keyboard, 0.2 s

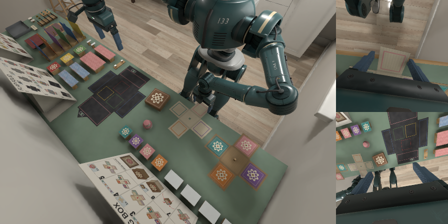R -267 424 583, 0 100 0, -74 0 67, 110. L 126 804 492, -1 100 0, 68 0 -74, 92. Base. Camera 1643, -7 87 49, 100 8 0

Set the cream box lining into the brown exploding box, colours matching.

L> d9 w2
